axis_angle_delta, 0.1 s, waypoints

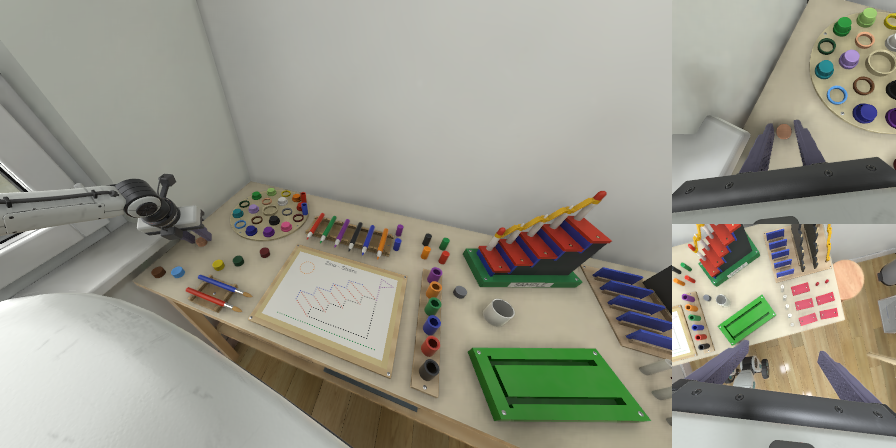R 329 -419 1107, 17 -4 -98, -26 -97 0, 128. L 358 633 776, 34 28 -90, 65 -76 0, 38. Base. Head 29 43. Camera 143 40 1277, 64 35 -68, 48 -88 0

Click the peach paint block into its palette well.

right position: 0.0 0.0 0.0; rotation: 0.17 0.56 0.81 0.7
left position: 0.0 0.0 0.0; rotation: -0.50 0.86 0.09 0.4; gripper: 0.0
base: 0.0 0.0 0.0
head: -0.1 0.0
